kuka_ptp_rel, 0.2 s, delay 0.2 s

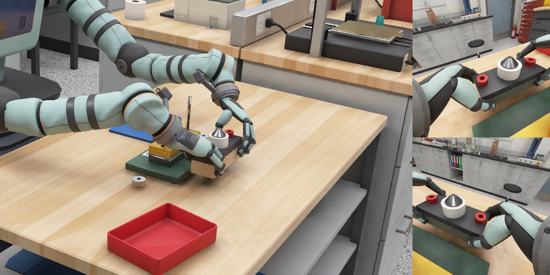R joints 62 20 -16 60 64 -66 50, 714 -79 44, 0 58 -82, 100 -1 -1, 47, tips 13 10 104, 17 69 105, 3 70 106. L joints 64 7 -2 57 50 -71 45, 714 33 45, -1 -57 -82, -100 1 1, 47, tips 12 -9 105, 18 -69 105, 3 -69 105. Torso joints 189. Base. Camera 1242 -1230 619, -39 84 -38, 89 45 8

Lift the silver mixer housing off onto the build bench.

R: PTP_REL {A1 0.98, A2 -0.35, A3 -0.30, A4 -1.93, A5 -0.53, A6 0.29, A7 -0.25}
R: GRIP(32.4)
L: PTP_REL {A1 0.93, A2 0.22, A3 0.34, A4 -2.74, A5 0.82, A6 1.61, A7 -2.01}
L: GRIP(32.6)
L: SET_thumb({thumb_x 1.2, thumb_y 0.0, thumb_z 0.0})
